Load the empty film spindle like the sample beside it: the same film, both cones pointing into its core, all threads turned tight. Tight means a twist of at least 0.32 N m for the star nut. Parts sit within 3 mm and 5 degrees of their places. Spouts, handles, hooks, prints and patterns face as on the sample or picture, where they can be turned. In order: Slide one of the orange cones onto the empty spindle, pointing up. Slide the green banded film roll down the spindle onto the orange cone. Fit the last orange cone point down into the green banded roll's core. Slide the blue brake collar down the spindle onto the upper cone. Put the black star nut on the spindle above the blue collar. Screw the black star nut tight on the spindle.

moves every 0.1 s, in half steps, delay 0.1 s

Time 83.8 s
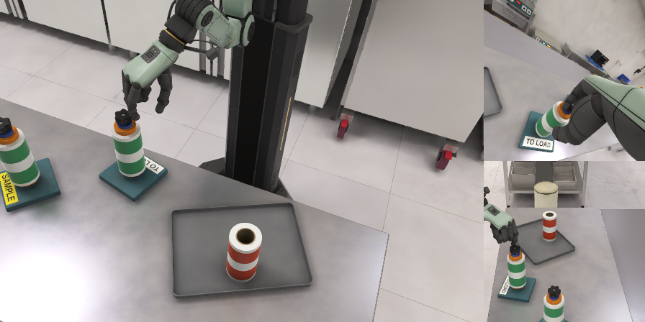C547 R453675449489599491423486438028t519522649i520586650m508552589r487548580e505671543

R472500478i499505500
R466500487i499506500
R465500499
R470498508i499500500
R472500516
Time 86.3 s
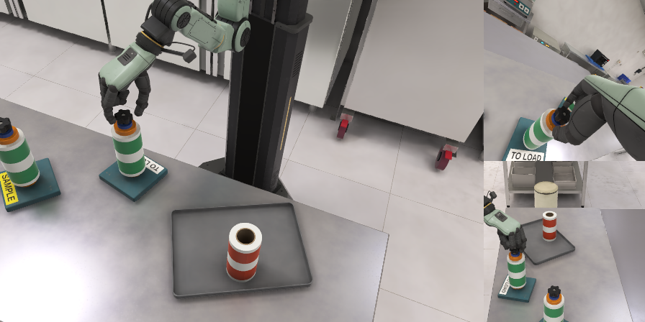C547 R442675448489599491423486438030t519522649i519591650m508552589r487548580e502670538

R496500528
R497500532i500498500
R505500536i500495500
R518500532i501493500
R527500526i501493499
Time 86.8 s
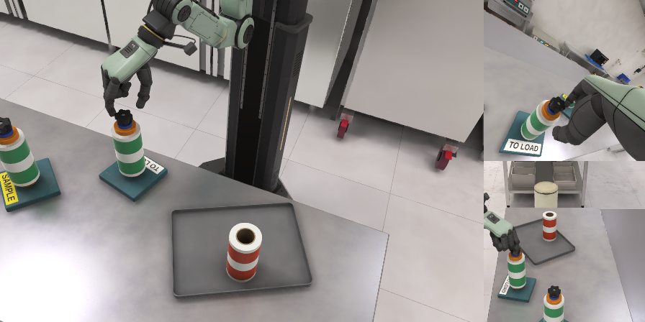C547 R442675456489599491423486438031t519522649i519593650m508552589r487548580e506671545

R532500513i501494499
R536500504
R539500492i502493500
R539502480i502492500
R531502470
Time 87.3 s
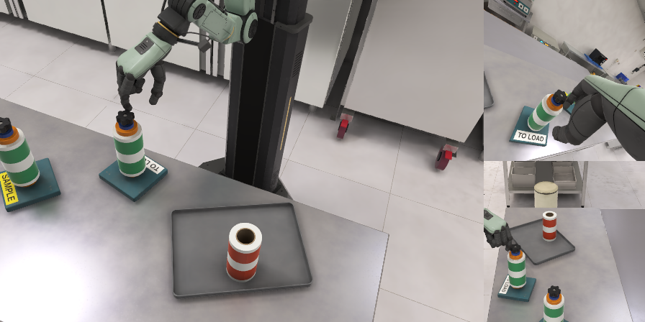C547 R451675457489599491423485438028t519522649i520586650m508552589r487548580e507670549

R518502465i499502500
R504500462i499505500
R493500466
R486500472i500503500
R477500475i499506501
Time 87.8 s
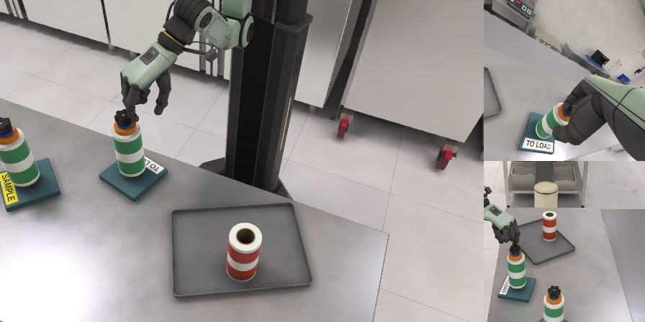C547 R452675448489599491423486437027t519522649i521584649m508552589r487548580e504671542

R469500483i498508501
R464502494
R466500505i500501500
R469498512
R476498505i499498500
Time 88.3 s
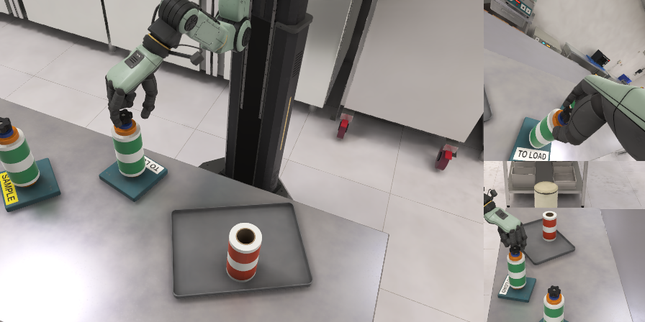C547 R444675446489599491423486437031t519522649i520592650m508552589r487548580e502670538

R485500495i500498500
R489500496
R491500502
R495500505
hold
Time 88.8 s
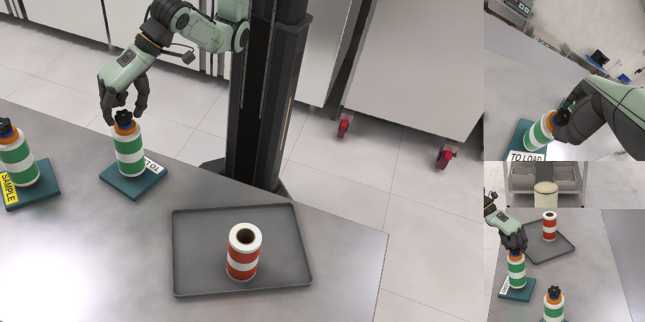C547 R441675446489599491423486437030t519522649i520591650m508552589r487548580e501670537

hold
hold
hold
R500500500
R500498500502500498500
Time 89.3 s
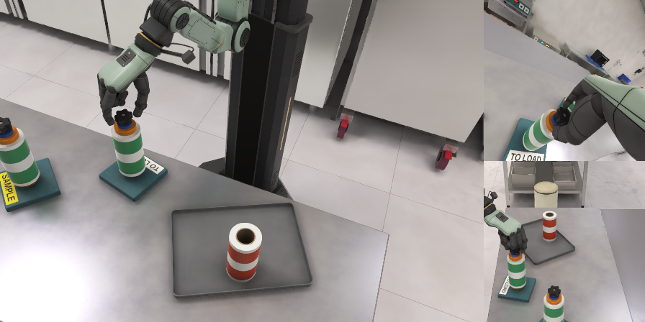C547 R441675446489599491423486438030t519522649i520591650m508552589r487548580e501670537

R497496497511500488500
R491492494517494479500
R491494494514468485500
R497498497506438493500
R502498502502422498500
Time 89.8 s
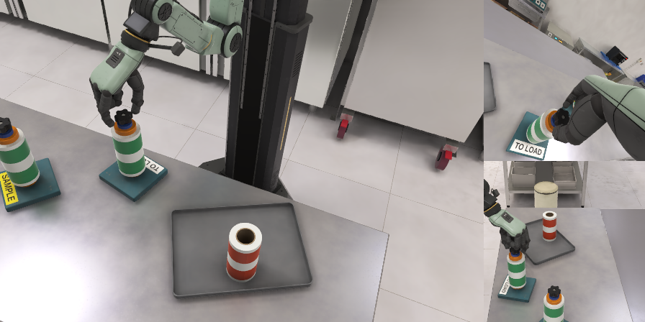C547 R440675445500600500440500420030t519522649i520591650m508552589r487548580e494669529

R501496504500418500500
R500498500498416500500
R498500498498414500500
R498502498500414498500
R498502500500416498500
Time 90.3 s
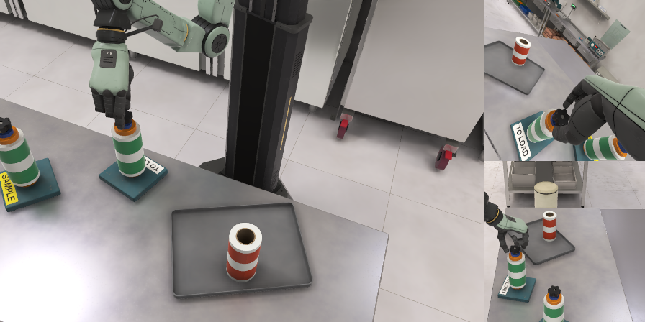C547 R440674446499600500515500401030t519522649i520591650m508552589r487548580e482666523

R500498502500440498500
hold
R502500500500496500500
hold
Ri500499500
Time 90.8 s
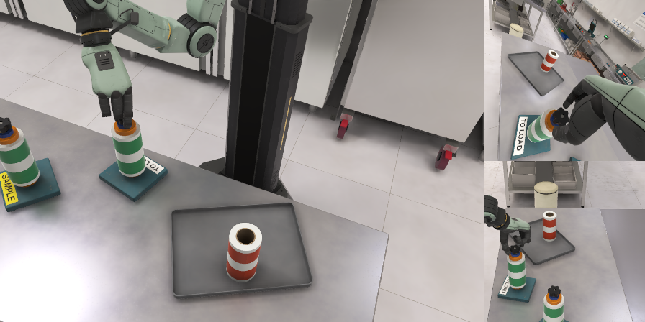C547 R440674446500600500541500409030t519522649i520591650m508552589r487548580e477664519

R498500500500502500500t500504500i500495500
R498500500500504500500t500507500i500492500
R500500500500504500500t500510500i501490500
Rt500511500i500494500
Rt500505500i501494500
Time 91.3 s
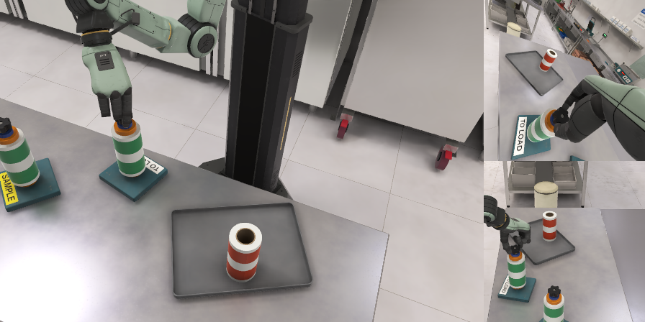C547 R440674446500600500539500408018t519530649i520582651m508552589r487548580e477664519

R500500498500502500500t501504498i501493498
R500504498500512500500t502514496i502483495m500500497r500500497
R500508498500526500500t503522494i503477493m500500496r500500496
R500508500500534500500t503524493
R500512502500538500500t505525493i503478493m500500496r500500497
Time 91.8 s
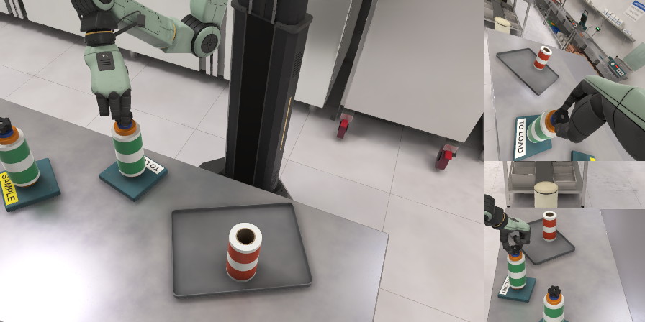C547 R440675446500600500524500403016t516530648i521578650m508552586r487548576e481665522

R498514500500538500500t507525493m500500496r500500497
R498516500500538500500t507523494m500500496r500500497
R498516500500550500500m500500496r500501497
R498516500500566500500m500500496r500501497
R500516500500574500500
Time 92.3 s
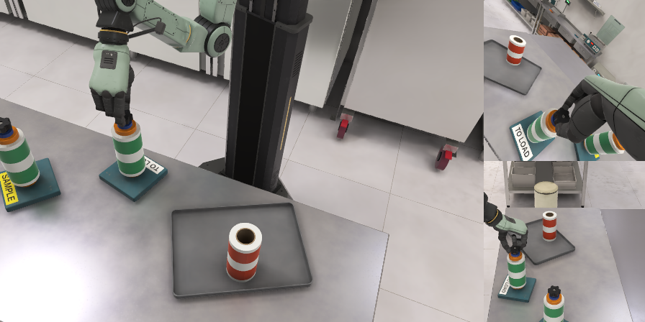C547 R440675446500600499480499402015t516531648i521578649m508552579r487549571e489668527

R498516500502576498500t506523494i504478493m500501497r500501497
R498514500502554498500
R498514500500524500500
R498514502500508500500t511523494m500501499r499502499
R498514502502504500500
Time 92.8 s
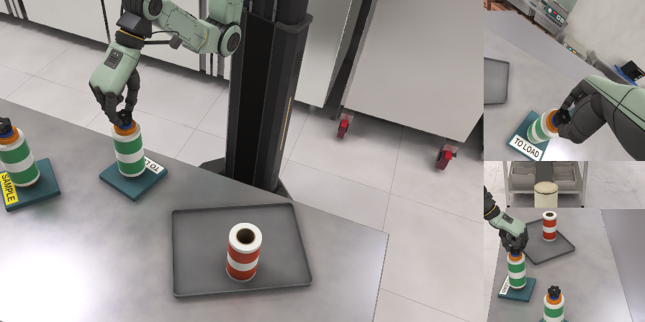C547 R440675446500600499446499416015t511531647i523577649m508554576r487551568e494669529

Rt513523494i501479493r500501499
hold
R498514502502526498500
R498514502502558498500t514524494
R498514502502560500500
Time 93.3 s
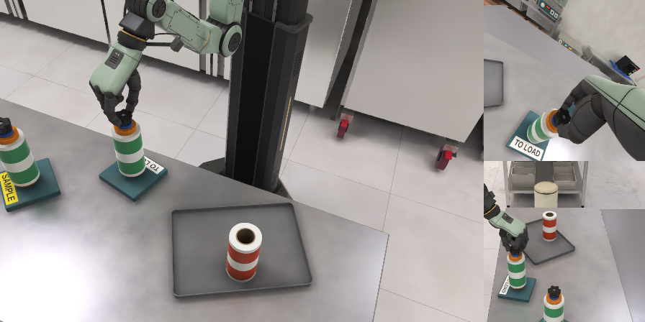C547 R440675446500600499431499428016t512531647i523577649m508554576r486552567e495669529

R500514502502534500500
Rt515524494
hold
hold
R500514502500522498500t517524494
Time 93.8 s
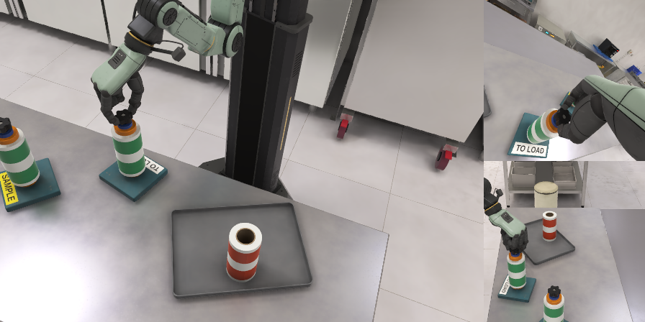C547 R440675446499600499422499438015t511531647i523577649m508554576r486552567e496669528

R500514502500540498500
R500514502502530498500
R500514502502514498500t518525494
hold
Rt520525493i501480493
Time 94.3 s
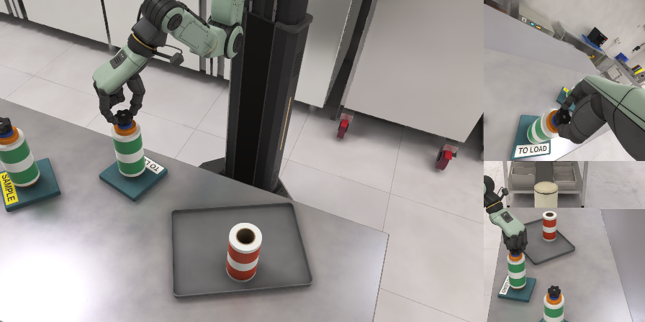C547 R440675446500600499412499452016t511531647i523577649m508554576r486552567e496669526

R500512502t515519496i501485495
R500504502t505506500i500495499
R500496502t500499500i500500501
R500494502i499500500
Ri499500500
Rt501500500i499501499
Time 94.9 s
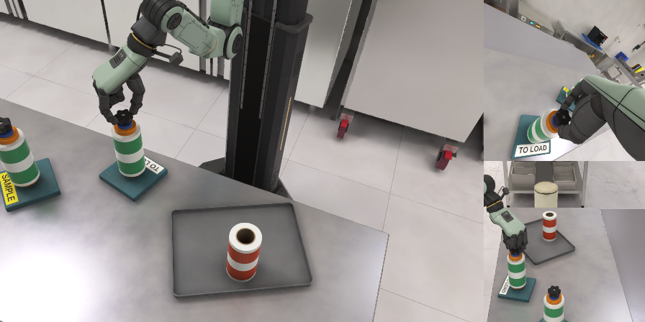C547 R440674445500600500412500453019t510528647i523579650m508554576r486552567e496669525

Rt501498500i499502499
R499494504499502504500t504494500i499507499m500499504r500499503
R502486502496502507500t507490501i498512500m500498508r500497507
R505474503493500515500t506490501i497516500m500498509r500497508
R513466507489500520500t505490501i498512500m500499508r500498508
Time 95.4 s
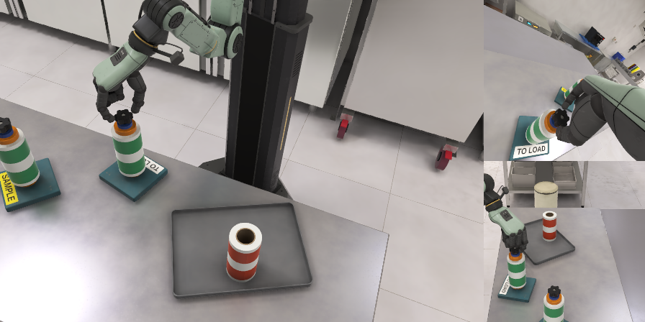C547 R440672446496600498411495454031t515521648i521590650m508552582r487549572e497669527

R535464518489500524500t502492500i499508500m500500506
R555466528486500526500t502495500i500503500r500500503
R557470531487500524500r500500502
R547476527490500518500
R531484517494500511500
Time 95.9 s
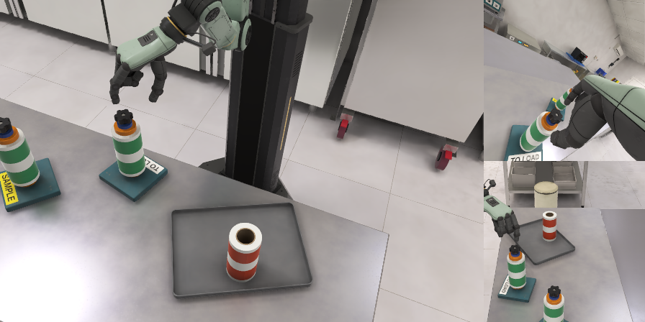C547 R450662451474596486415471456046t519512649i519601650m508552589r487548579e505671543

R517490508496500507500
R506496501
hold
hold
hold
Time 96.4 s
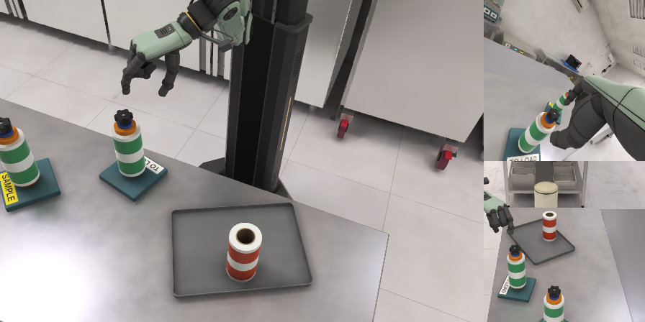C547 R453660453469594484417465457046t519511649i519601650m508552589r487548580e505671546

hold
R500500500
hold
hold
hold
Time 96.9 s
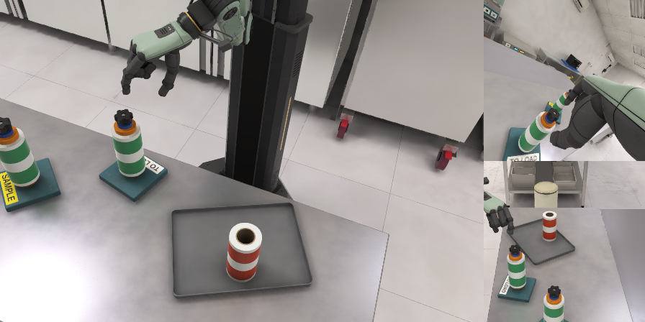C547 R454660453470594484417466457046t519511649i519601650m508552589r487548580e505671546

hold
hold
hold
hold
hold
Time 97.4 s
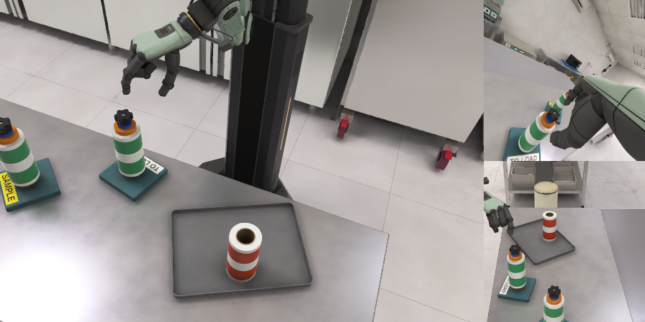C547 R454660453470594484417466457046t519511649i519601650m508552589r487548580e505671546

done
